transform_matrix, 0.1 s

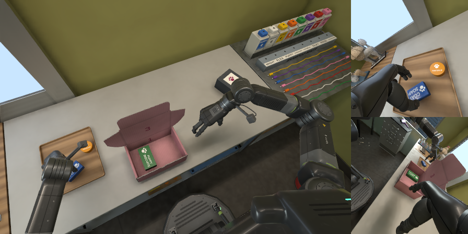R 410 -138 156, -1 -1 -100, 6 100 -1, 96, tips 15 -12 123, 24 104 125, 6 106 125, -10 40 66, -21 39 60. L 549 444 90, 0 0 -100, -87 -49 0, 63, tips 15 -8 124, 24 -86 125, 6 -86 125, -10 -40 66, -22 -39 59. Base. Camera 180 170 859, 42 -26 -87, -46 -89 4
right matrix: -0.998 0.064 -0.008 0.410 0.064 0.998 -0.005 -0.138 0.007 -0.006 -1.000 0.156; gripper: 0.096; thumb: 0.015 -0.012 0.123; index: 0.024 0.104 0.125; middle: 0.006 0.106 0.125; ring: -0.010 0.040 0.066; little: -0.021 0.039 0.060
left matrix: 0.486 -0.874 -0.004 0.549 -0.874 -0.486 0.004 0.444 -0.006 0.001 -1.000 0.090; gripper: 0.063; thumb: 0.015 -0.008 0.124; index: 0.024 -0.086 0.125; middle: 0.006 -0.086 0.125; ring: -0.010 -0.040 0.066; little: -0.022 -0.039 0.059
base: 0.000 0.000 0.000

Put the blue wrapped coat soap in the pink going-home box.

right matrix: -0.998 0.064 -0.008 0.410 0.064 0.998 -0.004 -0.138 0.008 -0.004 -1.000 0.156; index: 0.024 0.106 0.124; middle: 0.006 0.105 0.125
left matrix: 0.486 -0.874 -0.004 0.550 -0.874 -0.486 0.004 0.443 -0.005 0.001 -1.000 0.075; gripper: 0.065; thumb: 0.015 -0.007 0.124; middle: 0.006 -0.088 0.125; little: -0.021 -0.039 0.059
